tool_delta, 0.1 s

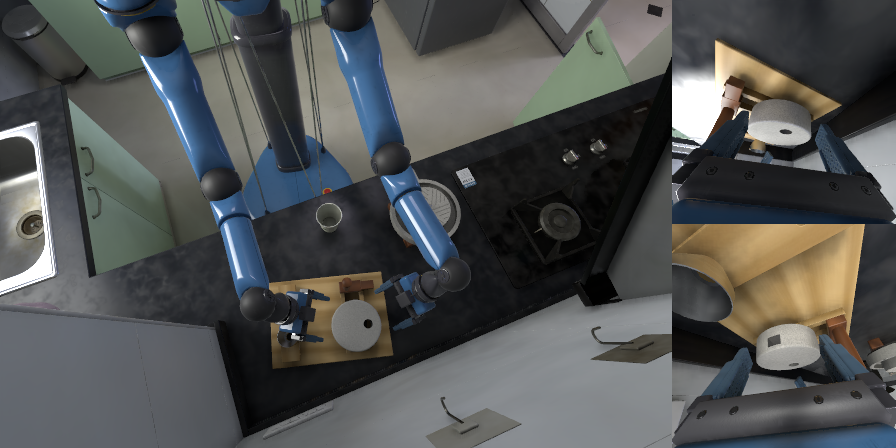R -44 937 57, 57 82 -8, 15 0 99, 94. L 142 936 84, -52 82 -25, 44 0 -90, 94. Base. Camera 1036, 0 95 32, 100 0 0

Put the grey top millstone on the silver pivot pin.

R501500507 L501499507500500500500 B500500500
